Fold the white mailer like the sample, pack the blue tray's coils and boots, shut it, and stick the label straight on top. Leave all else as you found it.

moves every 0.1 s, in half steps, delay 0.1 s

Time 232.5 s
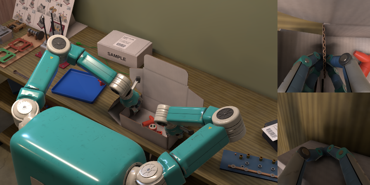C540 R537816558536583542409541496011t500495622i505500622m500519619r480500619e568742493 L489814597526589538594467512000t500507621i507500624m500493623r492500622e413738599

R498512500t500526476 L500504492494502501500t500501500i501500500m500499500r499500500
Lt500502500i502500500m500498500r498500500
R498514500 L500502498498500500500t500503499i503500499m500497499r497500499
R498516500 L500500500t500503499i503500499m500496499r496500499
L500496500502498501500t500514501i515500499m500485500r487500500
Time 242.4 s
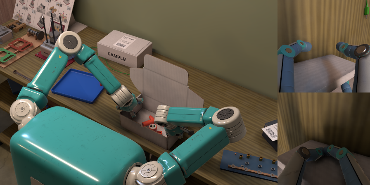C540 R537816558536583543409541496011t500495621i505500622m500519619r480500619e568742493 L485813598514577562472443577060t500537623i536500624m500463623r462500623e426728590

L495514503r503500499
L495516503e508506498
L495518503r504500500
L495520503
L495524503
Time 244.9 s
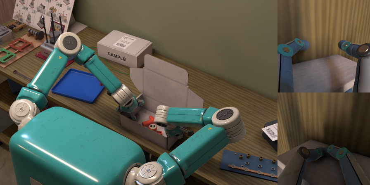C540 R537816558536583543409541496011t500495621i505500622m500519619r480500619e568743493 L485816597513581556474448581069t500541623i541500624m500459623r458500623e425729591

hold
hold
L497532505514496497500
L499528504
L499520504512496497500
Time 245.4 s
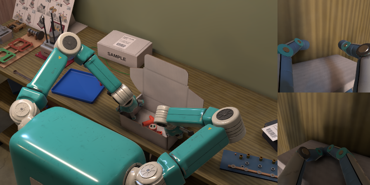C540 R537816558536583543409541496011t500495621i505500622m500519619r481500619e568743493 L485816597513582556474448582069t500541623i541500624m500459623r458500623e425729591

L500514502508498498500
L500506500506500499500
L502498500506500499500
L502496500504500499500
L502494500
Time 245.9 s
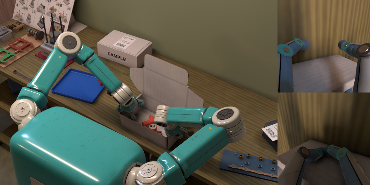C540 R537816558536583543409541496011t500495621i505500622m500519619r481500619e568743493 L485815597513582555474449582069t500541623i541500624m500459623r458500623e425728591

hold
hold
hold
L502500500498500500500t500496500i496500500m500504500r504500500
L502502500496500501500t500488500i488500500m500512500r512500500
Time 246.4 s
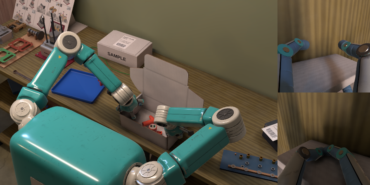C540 R537816558536583543409541496011t500495621i505500622m500519619r481500619e568742493 L485815597513582556474448582068t500541623i541500624m500459623r459500623e425728590

L504504499494502501500t500488500i487500500m500512500r512500500
L504504499490502500500t500487500i487500500m500512500r512500500
L505504497488502501500t500498500i497500499m500503500r504500500
L503506497488502503500t500491497i487500495m500513496r513500496
R500516502501502496500 L504506499488504503500t500479490i470500485m500529486r530500486
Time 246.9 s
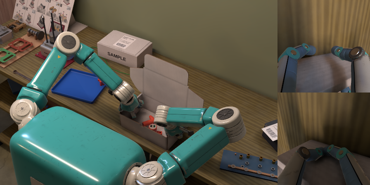C540 R537816558536583543409541496011t500495621i505500622m500520619r481500619e568743493 L486816596513587548476455586039t500526623i525500622m500474622r473500623e423729592

L506506499488504503500t500470482i460500473m500539473r540500473
L504506499490502502500t500477485m500533476r533500475
L502506500490502502500t500512507i512500507m500492505r492500505
L502508500493502504500t500515508i514500508m500490506r490500506
L501508498495500503500t500516507i516500507m500488506r488500506
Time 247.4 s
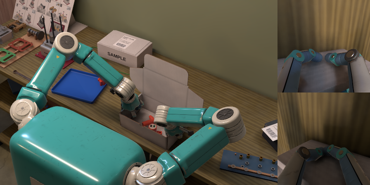C540 R537816558536583543409541496011t500495621i505500622m500519619r481500619e569743493 L487818595512591540480463591024t500519622i518500622m500482621r481500622e422731593

L502504500t500506502i509500503m500490504r493500503
Lt500499500i501500500m500494502r499500500
Lt500497499i497500499m500497501r502500499
Lt500497499m500499500
Lm500503499r502500499
Lm500505498r502500499
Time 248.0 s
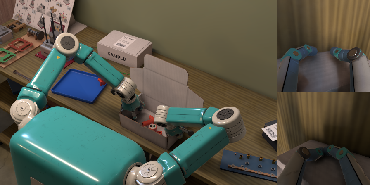C540 R537816558536583543409541496011t500495621i505500622m500519619r481500619e568743493 L487818595512591539480464591037t500523623i524500624m500472625r476500624e422731593

L500504502
L500508502m500504498r502500499
L500510500m500504499
L500512502m500504499r501500500
L499516502m500503499e508504498
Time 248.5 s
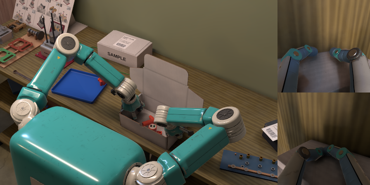C540 R537816558536583543409541496011t500495621i505500622m500519619r481500619e568743493 L487819595511592538480464591032t500523623i523500624m500477623r478500623e423732593

L499518502
L499520504
L497522505
L497524505i499500499m500499500
L497528505m500499501
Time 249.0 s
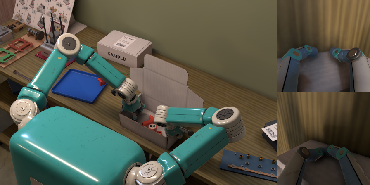C540 R537816558536583543409541496011t500495621i505500622m500519619r481500619e568743493 L487820594510592537480465592030t500523623i523500623m500479622r478500623e424732593

L497530505
L497532505
hold
L500532506
hold
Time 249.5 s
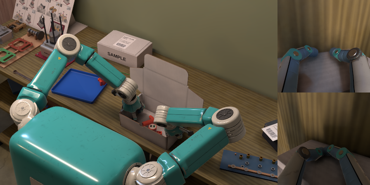C540 R537816558536583543409541496011t500495621i505500622m500520619r481500619e568743493 L487820594509593536481466592031t500523623i522500623m500478623r478500623e424733593

hold
L498524507510500491500
L495516505512500489500i501500501
L495512505512500489500
L493510506512502489500
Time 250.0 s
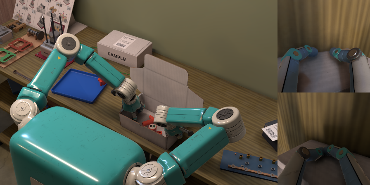C540 R537816558536583543409541496011t500495621i505500622m500520619r481500619e568743493 L488819594512592538480465591031t500523623i523500623m500478623r478500623e423732593

L493520506508502492500
L493534504
L491542504503500497500
L493550506
L494550508i499500499
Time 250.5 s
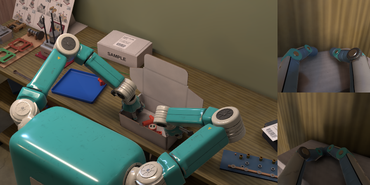C540 R536816558536583543409541496011t500495621i505500622m500520619r481500619e568743493 L488820594512592537480466592031t500523623i523500624m500478623r478500623e423732593

R501500504500500500500 L501502504500500500500
Li499500499
L506502507
hold
Li498500500
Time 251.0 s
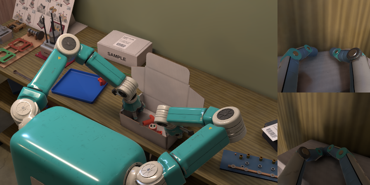C540 R537816559535583543409541496011t500495621i505500622m500519619r481500619e569743493 L488820595510593535480467592032t500523623i523500623m500477624r478500623e423732593

Rt500524480i465500465m500473483r525500484 Lm500501499
Rt500519486i471500475m500481490r517500491
Rt500513491i478500484m500489495r509500496 L498508500
Rt500510493i482500488m500494498r504500498 L500512500
R500502500500500498500t500508495i485500491m500497499r501500500 L500514498i498500499
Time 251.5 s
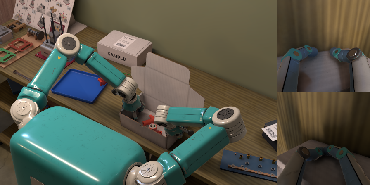C540 R537816558535583543409541496012t500494622i506500622m500520619r480500619e568742493 L488820595511593536480467592032t500523623i523500623m500478623r478500623e423732593

R498502499498502499500t500507496i488500493m500499500r498500501 L498516499
R495500497495502497500t500506497i490500494m500501501r497500501
R494500493495502497500t500505498i491500495m500502501r497500501 L498516500i498500500
R491500490493504496500t500504498i492500496m500503501r497500501
R489498490491504496500i493500496m500503501r497500501 Li498500500
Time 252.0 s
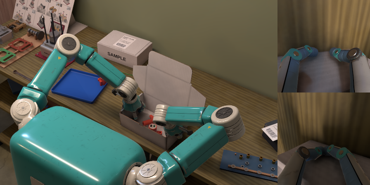C540 R536816557538584539410543497016t500493622i506500622m500523621r476500621e567742495 L488820595510593535480467592031t500523623i522500623m500478623r478500623e423733593

R490498492491504496500t500506498i491500496m500499500r499500501 L498516500
R492498494m500499500
R493498496496502499500
hold
Rt500507497i490500496
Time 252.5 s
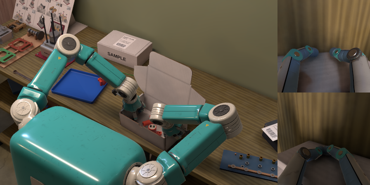C540 R535816555540585534410544497017t500494623i506500623m500524621r475500622e566741496 L488820594510593535480467592031t500523623i521500623m500478623r478500623e423733593

Li500500499
Rm500498500
Rr501500500
R496500501
R496502501t500508497i489500495m500498499
R496506501 Li500500501
R498510500
R498514500
R498518500
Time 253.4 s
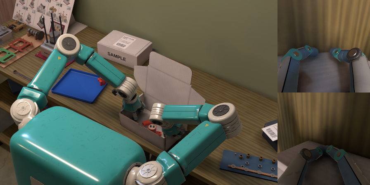C540 R535817555540585534410544496015t500494625i506500625m500523621r476500622e566742496 L488820594510593535480467592031t500523623i522500623m500478623r478500623e423733593

R498520500
R498524500m500500501
R498528500
R498530500 Lr500500501
R499530502m500499500
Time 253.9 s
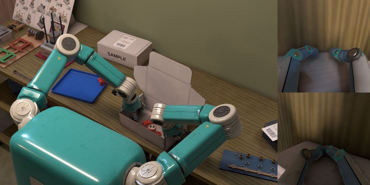C540 R535818555538586534409542495016t500494625i506500625m500523621r476500622e566742496 L488820594510593535480467592031t500523623i522500623m500478623r478500623e423733593

R500532502 Li500500499
R500530502
Lr500500499
hold
hold
L502512500
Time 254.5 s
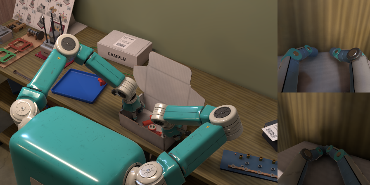C540 R534818555536587533409540494015t500494625i506500625m500523621r476500622e567743496 L487820594511593535480467593031t500523623i522500623m500478623r477500623e423733594

L502508500
L500500500503500497500
L500486500503502495500
L498468499503502495500r501500500
L498450499501504496500
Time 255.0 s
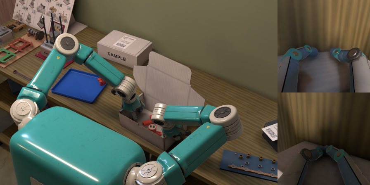C540 R534818555536587533408540494015t500494625i506500625m500523621r476500622e567743496 L487818594512593535481468593031t500523623i523500623m500478623r477500623e421731594

L498438499497506497500i500500501m500500501
L500434498493506496500e468464496
L507430496485506500500i499500500m500501500
L518430489480506501500i498500499
L536442481478504501500i497500499
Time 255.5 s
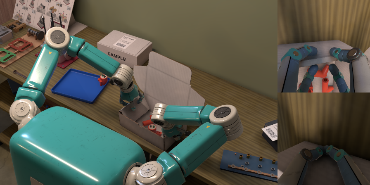C540 R534818555536587533409540494016t500494625i506500625m500523621r476500622e567743496 L488801593516595527485475596032t500523623i526500624m500477624r478500623e413724593

L556456469480504503500i495500499
L573476461482502502500
L581488455485500500500i499500500e573512471
L583496454490500500500
L581500455492500500500i501500500
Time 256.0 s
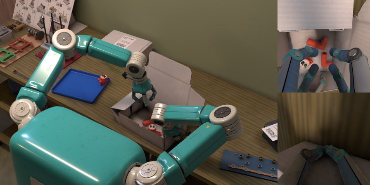C540 R534818555536587533408540494016t500494625i506500625m500523621r476500622e567743496 L505793582515598511487491599032t500523623i522500623m500477623r478500623e429726587

L577506460492500500500
L572508465494500500500
L567510471496500499500e562526458
L560512475496500499500e555524457
L545508481
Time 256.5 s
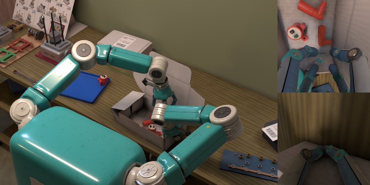C540 R534818555536587533409540494016t500494625i506500625m500523621r476500622e567743496 L525795572515599505487497599032t500523623i522500623m500477623r478500623e447734576

L528506487
L512502497
hold
L501500504
hold
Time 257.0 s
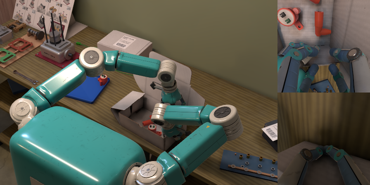C540 R534818555536587533408540494016t500494625i506500625m500523621r476500622e567743496 L530796569515599505487497599032t500523623i523500623m500477623r478500623e450736573

Lt500496500i495500500m500505500r504500500
L502502500t500495500i494500500m500506500r505500500
L506504499t500495500i494500500m500506500r505500500
L512506497t500495500i494500500m500506500r505500500
L513508495t500495500i494500500m500506500r505500500
L515510494t500495500i494500500m500506500r505500500
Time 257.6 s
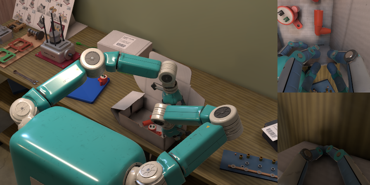C540 R534818555536587533408540494016t500494625i506500625m500523621r476500622e567743496 L531797568515599505488497599018t500516623i515500624m500485624r484500623e452737572

L515510494t500495500i494500499m500506499r505500500
L516510496i497500499m500503499
L514510497t500492496i487500493m500513493r513500494
L512508497t500498500i499500500m500501500r503500500
L508504498t500492496i489500494m500511494r511500494e506518499
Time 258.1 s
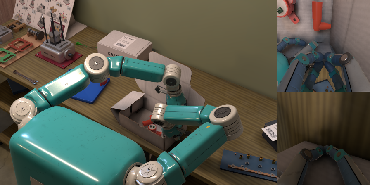C540 R534818555536587533408540494016t500494625i506500625m500523621r476500622e567743496 L535800567515599505488497599002t500508622i507500622m500493622r492500622e455741568

Lt500498499i497500498m500503498r503500498
L500500502498500500500t500501501i501500501m500499501r499500501
hold
Lm500499501
hold
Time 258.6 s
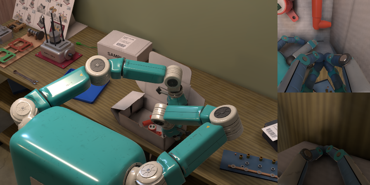C540 R534818555536587533408540494016t500494625i506500625m500523621r476500622e567743496 L536800566515599504488498599005t500509624i509500623m500491623r491500624e456742569

hold
L503500503
hold
hold
L500500502
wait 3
Le501510504
Le501516506
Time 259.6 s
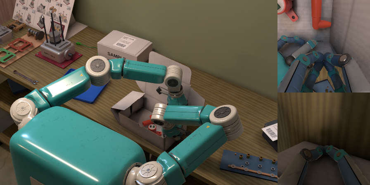C540 R534818555536587533408540494016t500494625i506500625m500523621r476500622e567743496 L536800566515599504488498599005t500509624i509500623m500491623r491500624e456743569

Le501518506
L502502501
L506504499
L506504499
L506508499
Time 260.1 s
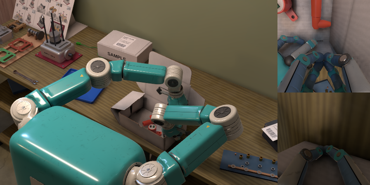C540 R534818555536587533408540494016t500494625i506500625m500523621r476500622e567743496 L536801566515599504488498599004t500509624i509500623m500491623r491500624e456746569

L504510501
L502514501
L502518501
L502522500
L502524500m500498502
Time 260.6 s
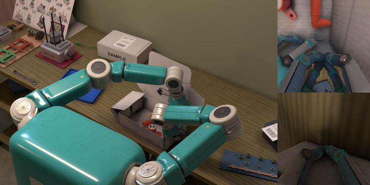C540 R534818555536587534409540494016t500494625i506500625m500523621r476500622e567743496 L537801566516599504488498599003t500509624i509500623m500493622r492500622e457747569

L502524500m500497502
Lr498500502
Lm500496503
hold
Lm500495503
L502524500r497500502
L502526500m500494504r497500503
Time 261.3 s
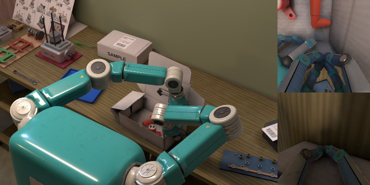C540 R534818555536587533408540494016t500494625i506500625m500523622r476500622e567743496 L537802566516599504487498599002t500509624i509500624m500493622r492500622e456747569

R503530503 L502528500
L502532500m500493504
R503532505 L504536499m500492504r496500504
L504538499r495500504
Lm500491504
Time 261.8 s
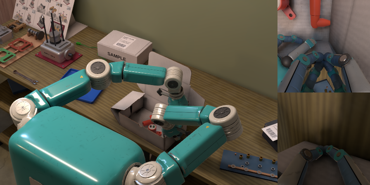C540 R534818555536587534408540494016t500494625i506500625m500523622r476500622e567743495 L537802566517598505487497599002t500509624i509500624m500494622r493500622e456747569

R505532505 Lr494500504
Lm500490505
Lm500489505r493500504
L504538499
R503530505 Lm500488506
R503526503 L504534499r492500505
R503518503 L502532500m500487506
R502508501 L502528500m500486506
